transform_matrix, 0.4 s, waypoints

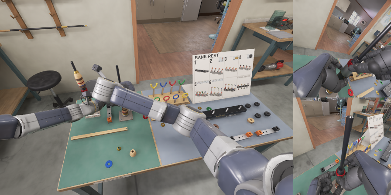R 614 5 185, 44 24 -86, 48 -88 0, 13, tips 12 29 123, 16 67 126, 6 45 62, -10 43 56, -22 42 50. L 617 9 128, -10 -92 -37, -99 11 1, 12, tips 14 -29 124, 15 -66 126, 6 -45 62, -10 -43 56, -22 -42 51. Base. Head -12 45. Camera 114 -16 646, 69 -15 -71, -21 -98 0
right matrix: 0.759 0.477 0.443 0.614 0.412 -0.879 0.240 0.005 0.504 0.000 -0.864 0.185; gripper: 0.013; thumb: 0.012 0.029 0.123; index: 0.016 0.067 0.126; middle: 0.006 0.045 0.062; ring: -0.010 0.043 0.056; little: -0.022 0.042 0.050
left matrix: -0.034 -0.994 -0.101 0.617 -0.373 0.106 -0.922 0.009 0.927 0.006 -0.374 0.128; gripper: 0.012; thumb: 0.014 -0.029 0.124; index: 0.015 -0.066 0.126; middle: 0.006 -0.045 0.062; ring: -0.010 -0.043 0.056; little: -0.022 -0.042 0.051
base: 0.000 0.000 0.000
head: -0.208 0.787

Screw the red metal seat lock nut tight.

right matrix: 0.763 0.468 0.446 0.615 0.405 -0.884 0.234 0.003 0.504 0.002 -0.864 0.186; gripper: 0.000; thumb: 0.028 0.065 0.106; index: 0.022 0.030 0.108; ring: -0.011 0.042 0.056; little: -0.021 0.042 0.050
left matrix: -0.031 -0.996 -0.088 0.618 -0.375 0.093 -0.922 0.010 0.927 0.005 -0.376 0.127; gripper: 0.000; thumb: 0.021 -0.065 0.108; index: 0.024 -0.025 0.104; little: -0.021 -0.042 0.051
base: 0.000 0.000 -0.001
